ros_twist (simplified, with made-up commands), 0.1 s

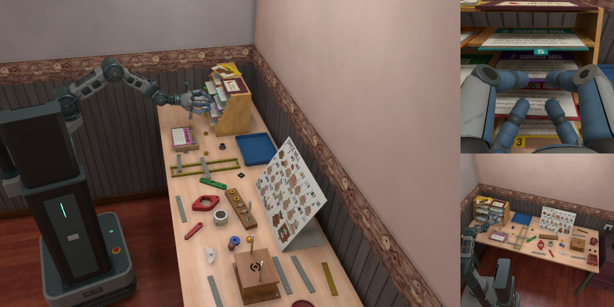R 108 -823 160, -22 -95 -21, -66 30 -68, 38, tips 0 -28 157, 28 0 158, 0 29 157, -29 0 157. Base. Camera -1553 -171 1184, 72 -34 -61, -42 -91 1

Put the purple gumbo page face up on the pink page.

twist: {linear: {x: -0.025, y: -0.099, z: -0.010}, angular: {x: 0.06, y: -0.02, z: -0.01}}
gripper: {position: 0.038}
thumb: {thumb_x: 0.000, thumb_y: 0.000, thumb_z: 0.000}
index: {index_x: 0.000, index_y: 0.000, index_z: 0.000}
middle: {middle_x: 0.000, middle_y: 0.000, middle_z: 0.000}
ring: {ring_x: 0.000, ring_y: 0.000, ring_z: 0.000}
cmd_vel: {linear: {x: 0.000, y: 0.000}, angular: {z: 0.00}}
